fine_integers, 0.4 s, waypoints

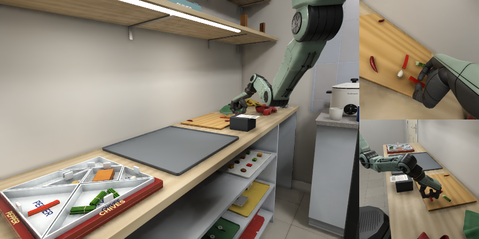R 582 -517 36, 0 0 -100, 99 -14 0, 2, tips 22 40 129, 25 68 131, 8 54 79, -13 50 70. Base. Camera -56 850 333, 64 -74 -21, -76 -64 -4
58212,-51695,3606,23648,20640,-45,166,2245,3990,12854,2492,6772,13078,833,5360,7911,-1335,5007,7042,0,0,0

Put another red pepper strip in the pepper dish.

59541,-48418,8397,23599,20793,77,15,2225,4257,12768,2544,6447,12930,833,5315,7937,-1331,4947,7070,1,0,3
